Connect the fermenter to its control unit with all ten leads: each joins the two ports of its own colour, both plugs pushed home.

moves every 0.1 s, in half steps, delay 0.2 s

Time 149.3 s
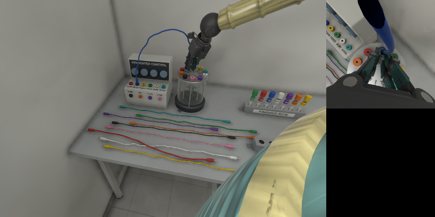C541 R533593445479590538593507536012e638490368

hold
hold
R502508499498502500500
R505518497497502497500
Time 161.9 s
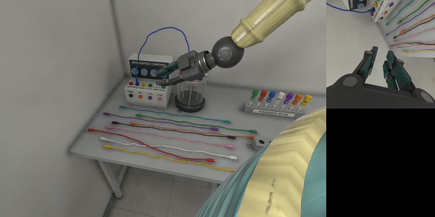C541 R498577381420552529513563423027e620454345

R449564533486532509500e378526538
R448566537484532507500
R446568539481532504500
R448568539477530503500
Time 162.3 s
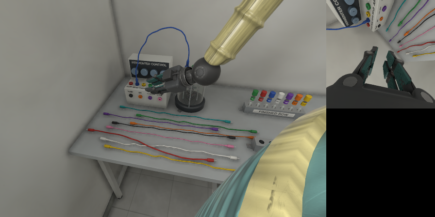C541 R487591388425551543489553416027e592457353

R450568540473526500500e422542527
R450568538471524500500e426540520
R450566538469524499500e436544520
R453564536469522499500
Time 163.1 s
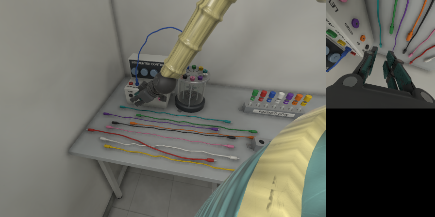C541 R465620405442570543455517412027e560476365

R475534519479508501500
R492512506
hold
hold
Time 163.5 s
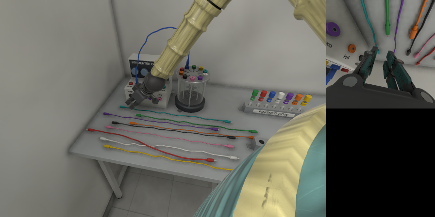C541 R458630410445577533448499415027e555487370

R478508513507498514510e529544533
R459518527515498526500e561594565
R453522534519498531500e574620572
R453518534521498534500e571638568
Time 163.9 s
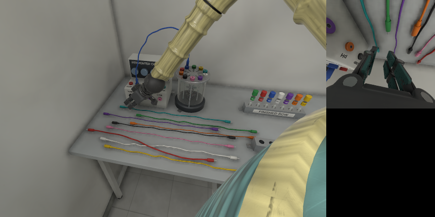C541 R455630412440572535449499414036e557490372

R450516531521498536500e567646558
R454520530521498536500e555650546
R467530525516500528500e540630530
R480536516510500519500e525606518
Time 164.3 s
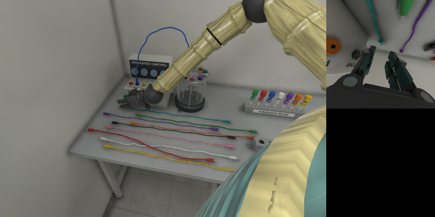C541 R444635419425550544450500414037e570517386

R488532507506500510500
R496526501
hold
R500504498
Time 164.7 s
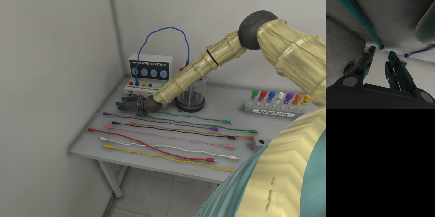C541 R440642423420538547449500414037e575539390

hold
hold
R498502500
R500504500
hold
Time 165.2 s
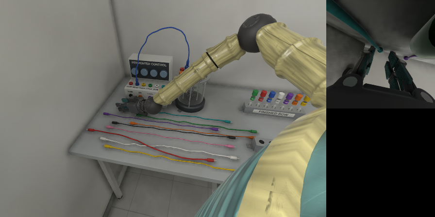C541 R440643423420538547449500414037e575541390

hold
R500502500500500500464
hold
hold
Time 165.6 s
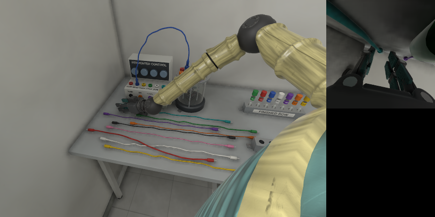C541 R440644423420538547450500414037e575542391

hold
hold
hold
hold
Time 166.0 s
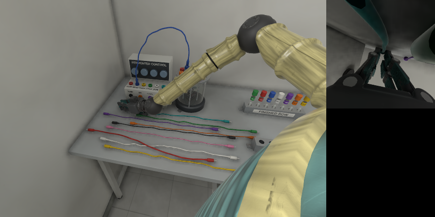C541 R441644423420538547449500414013e575542391

hold
R499476496500498500500
R498450491502496499500
R500436475509488496500e503438495
R500438455516480491500
R499440444519476490500
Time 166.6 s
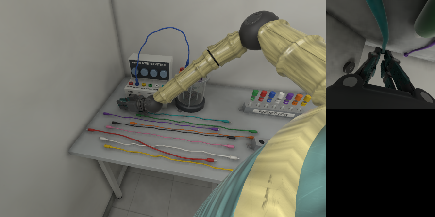C541 R440639422419537546451501413013e576538390

R497446440519472488500
R498446438520470486500
R498446438518470486500
R499446440514472483500e496416474
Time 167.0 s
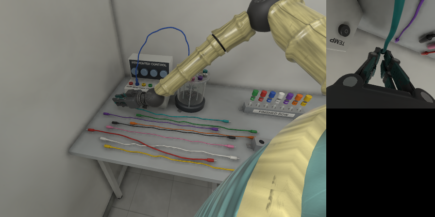C541 R440626410415538537467516407013e577522388

R502448445513472480500e491412469
R505450454511472478500e495414468
R509452461512472476500
R515454469512474476500
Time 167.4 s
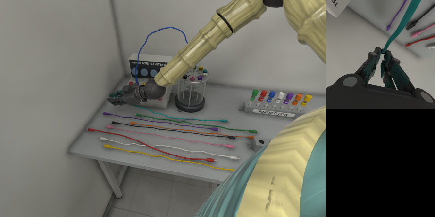C541 R441614397414545523491530405013e576505383

R518456475512474476500
R522456483512474476500
R525456489512476474500
R530456497512476474500
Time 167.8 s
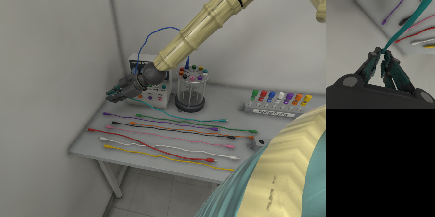C541 R444604390419558511515538409013e577488376

R531458501510476474500
R533460508510476474500
R536462512512478474500
R540462515512478474500e526476485
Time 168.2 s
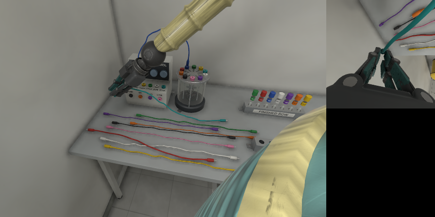C541 R450594388431572503539541418013e583478370

R543462518513478472500e524482487
R546462525513478472500
R547464529513478472500
R546464531515480473500
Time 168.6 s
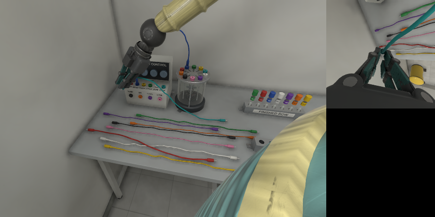C541 R459586391446584499560538430013e588473367

R546466531515480471500
R546468533517482471500e489468475
R544470533519484472500e488468473
R544470533521484472500e483464467
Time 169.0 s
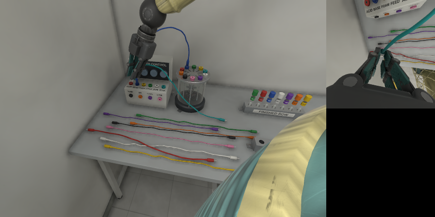C541 R470578398464593501578531445013e590467362

R542470530520484474500
R542474530520484474500
R543482535522484474500
R542488539522484474500
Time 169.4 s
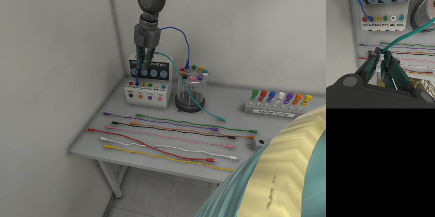C541 R480572405482598512589521459013e588460356

R542498539522484474500e473480475
R543518545522484474500e468490486
R540540550519486478500
R528562549514490485500
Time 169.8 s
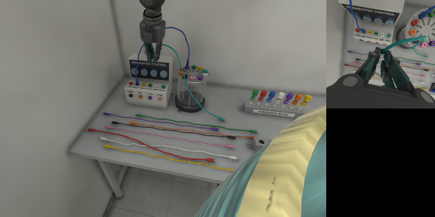C541 R490569413498596526596509473013e583454350

R517580543508494494500e463532526
R511590540e469544538
R508588535e471546538
R503578530e474542533
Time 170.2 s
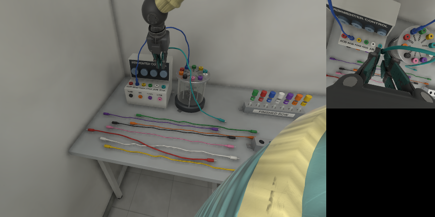C541 R496581423507593536598500481013e575457352

R503562523e477536528
R501534513e486520515
R500510502e495506505
Re500502500
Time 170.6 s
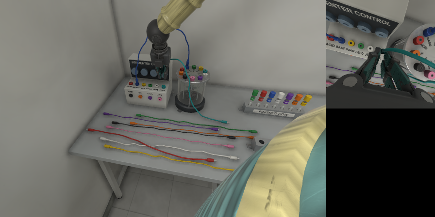C541 R498598430507593536598500481013e570466359

hold
R500500500
hold
hold
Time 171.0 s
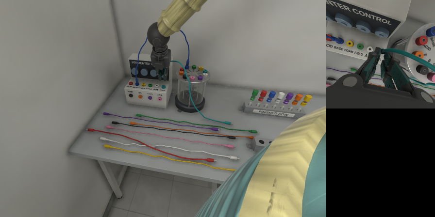C541 R498600430507593537598501481013e569467360

R498520500500500498500
R496542501
R496544501
R498532500e487518511
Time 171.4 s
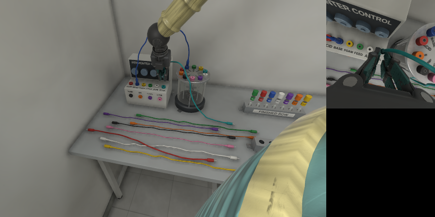C541 R498601430507593537598500481013e568468360

R502524499
R502520499
R500518500
R498518500
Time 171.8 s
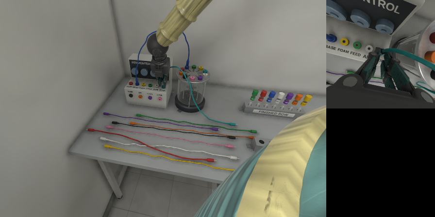C541 R498609430507593537598500481013e564472362

hold
hold
hold
R498508500496500501500
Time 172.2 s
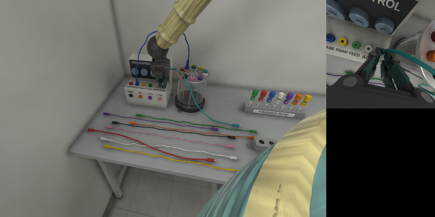C541 R498610430508592539598499481013e562471361

R498500500
R499498498
R499500496
R499504496
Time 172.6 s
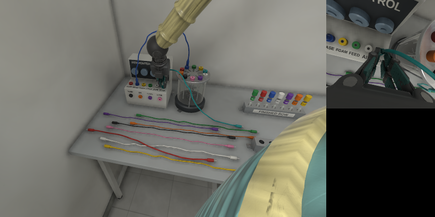C541 R498610430508592538598499481013e562471362

R499510498
hold
hold
hold
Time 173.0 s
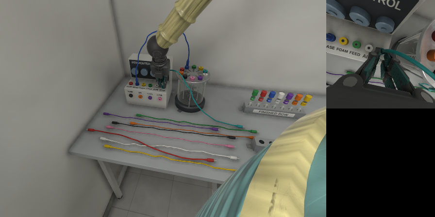C541 R498610430508592538598500481013e562471361

R500502500
R500496502e517504508
R501496504
R503500507
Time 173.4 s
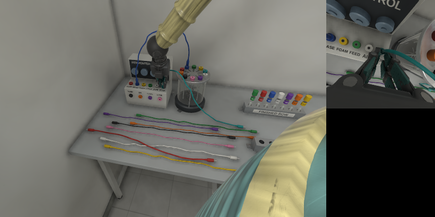C541 R498610430508592538598500481013e562471361

R501508502
R498510500
R498512500
hold
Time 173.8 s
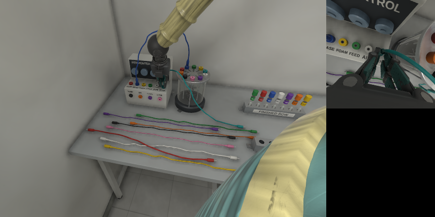C541 R498610431508593537598500481013e564472363

hold
R500502500
R500496498
R501496496
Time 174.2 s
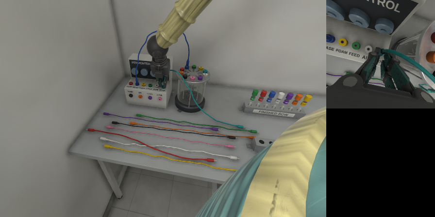C541 R498610431508592538598499481013e563472362

R501500494
R501506494
R500510498
R500512498
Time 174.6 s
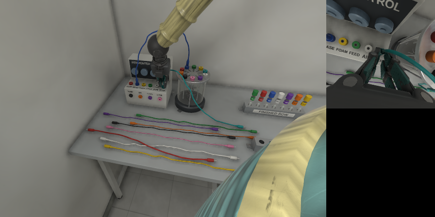C541 R498610430508593537598500481013e564471362

hold
hold
hold
R500502500
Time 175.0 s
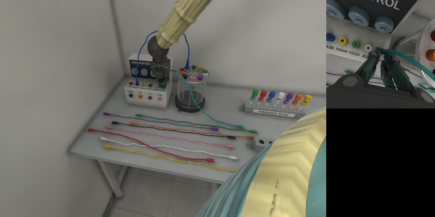C541 R498610430508592538598500481013e562471361

R498496501e517506508
R495496503e512506509
R495500505
R495506503
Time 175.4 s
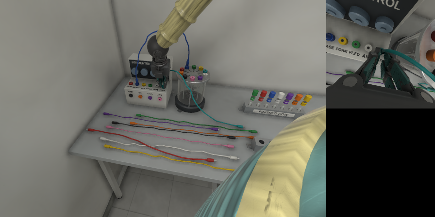C541 R498610430508593537598499481013e564472362

R498512500
hold
R500506498
hold
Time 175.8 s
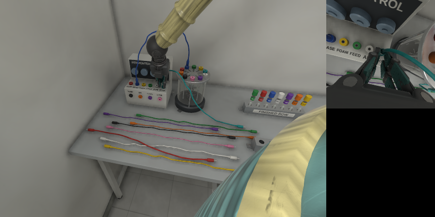C541 R497611431508593537598499481013e563472363

hold
hold
R502514499499500504500
R505522497500500508500
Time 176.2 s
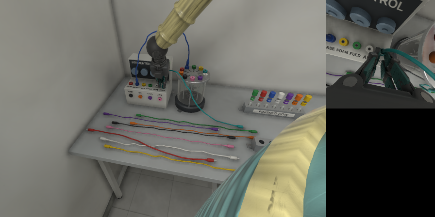C541 R497611431508592538598499481012e563472362

R507532497497500505500
R507538497494500501500
R506540499
R504538499
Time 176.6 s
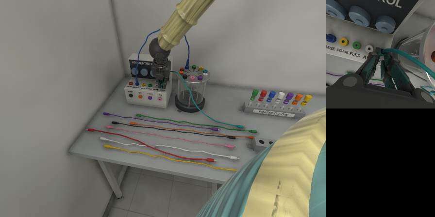C541 R497612430504592539598504481012e562472362

R504538499490502500500
R504536499
hold
hold
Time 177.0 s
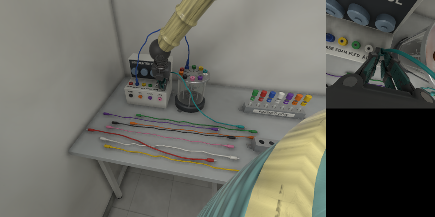C541 R498613430504592540598504481012e561472362

R502514499496500499500e512512511
R500500500498500500500e508500502
R500496500498500500500e506498501
Re502498500
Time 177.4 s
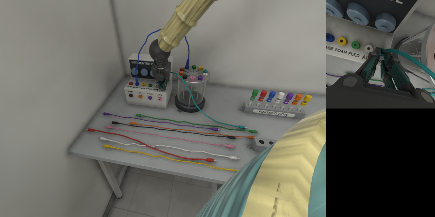C541 R498613430504592540598503481012e562472362

R500496500502500500500
hold
hold
hold
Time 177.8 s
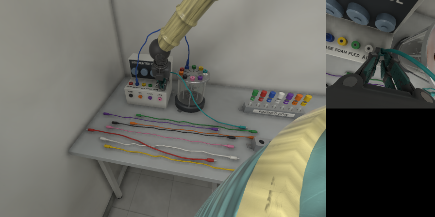C541 R498613430504592539598503481012e562472362

R500496500502500500514
hold
hold
hold
R499498496
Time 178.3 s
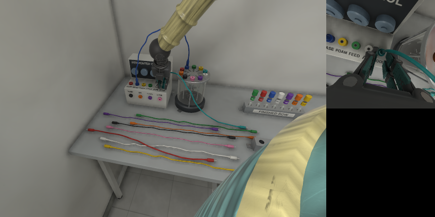C541 R498613431504592539598504481027e562472362

R496484483
R493462468e511472480
R493436459
R495420460
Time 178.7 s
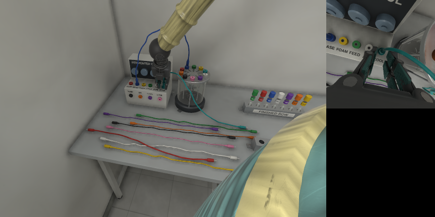C541 R497611429504592539598504481027e562470360

R497408460e538446460
R497404458498500500500e546448461
R503404451497496497500e552452461
R513412445493492494500e561458465
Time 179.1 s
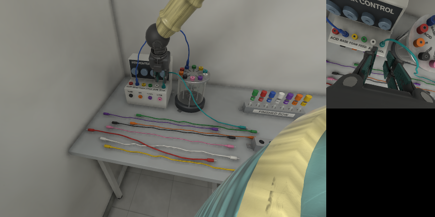C541 R496595420504592540598504481027e568459352

R530434439488484491500e573472478
R545458437482478488500e582484490
R555486439478474487500e581500504
R558506446479472485500e573510515
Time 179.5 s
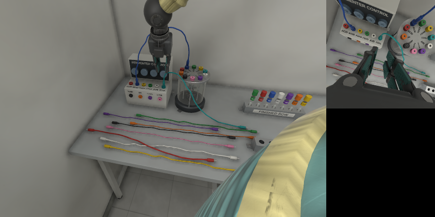C541 R499576408505593536599499488027e581450344

R558518452479472485500e563518521
R557526456479472485500e557522521
R558532460479472485500e550526524
R560536464479472485500e546528525
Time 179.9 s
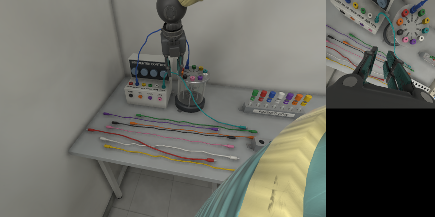C541 R512576396509597523599489509027e597450346

R558536470479472485500e539530525
R557538474479472485500e535532527
R556540480479472485500e529532527
R555542486481472485500e522534528
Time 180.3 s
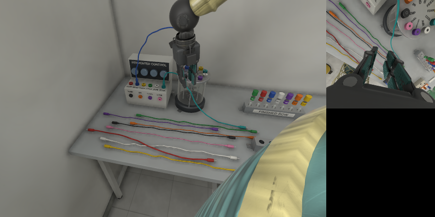C541 R525583388516598511593481532027e607456351

R556544490481472485500e520534529
R557546495481472485500e516536530
R556546499481474485500e512536527
R553548502481474485500e506538528
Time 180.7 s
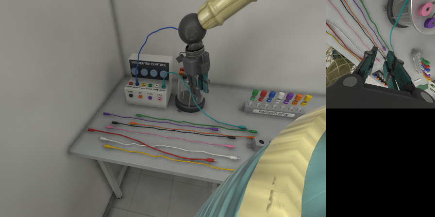C541 R537592385525597500581479555027e613463357

R552550504481472485500e503538530
R554550508481472485500e500538529
R555552511481472485500e498540528
R555552513481472485500e495540530
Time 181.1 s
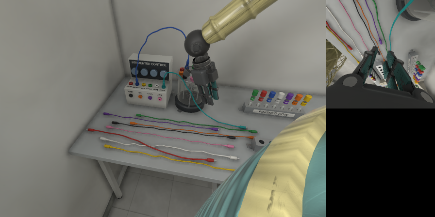C541 R549603385536593492565481573027e616472363

R554552515481472485500e491540529
R553552512481472485500e490540526
R555554513483472486500e488540526
R552552514483472486500e486538525
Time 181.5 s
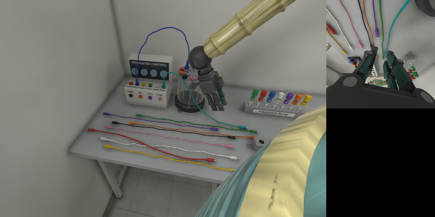C541 R562615388548587487546487588027e615481370

R551550512483474486500e486536524
R545544510484476488500e487534520
R525524506491486494500
R508506502
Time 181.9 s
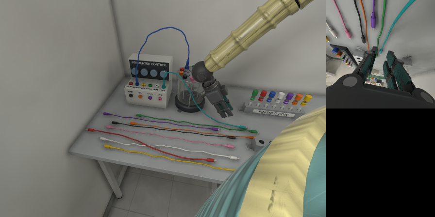C541 R573626391560579486526497596027e613490375

hold
hold
R524508493500498492497
R552518487498496483500e492508506
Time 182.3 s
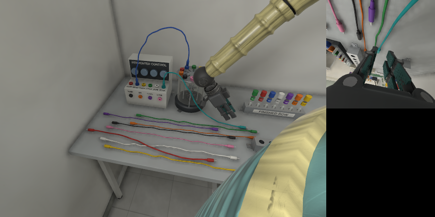C541 R577630392563576487520500598027e612492377

R570524483497494479500e490516510
R572526482497494477500e485518511
R559526485498496481500
R542524489499498487500
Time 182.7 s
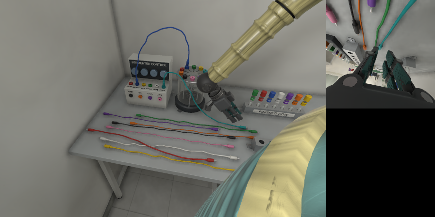C541 R587633390571569488517500598024e610494378

R522524495
R508524502499500498500
R504514509
R505504513
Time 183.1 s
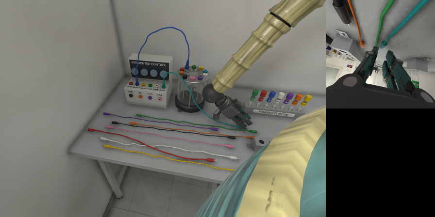C541 R596639388578562488516499599024e608498380

hold
hold
hold
hold
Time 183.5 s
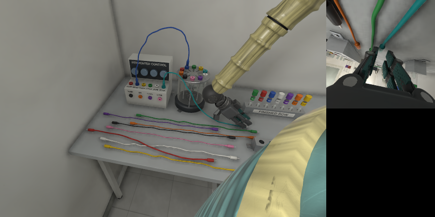C541 R598641390578561488516500599024e607500381

hold
hold
hold
R500500500500500498489
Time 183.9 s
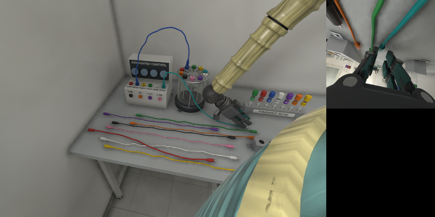C541 R597641390578561488516500599024e607500381

hold
hold
R498498500
hold
